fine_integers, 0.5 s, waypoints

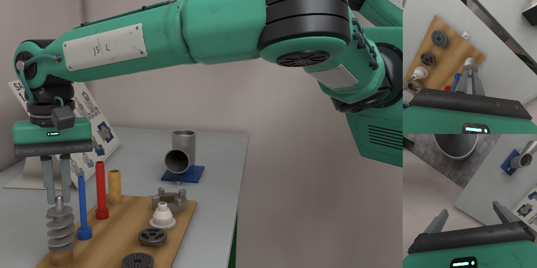R 573 75 369, 0 0 -100, 0 100 0, 110. L 236 791 131, -1 0 -100, 31 95 -1, 11. Camera -384 981 393, 77 -59 -25, -61 -80 2
57302,7461,36872,-5,-31393,22,11000,23606,79092,13077,-4975,-30902,61,1138

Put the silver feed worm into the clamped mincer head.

57296,7453,36872,-6,-31394,19,11000,23625,79124,16452,-4967,-30909,40,3
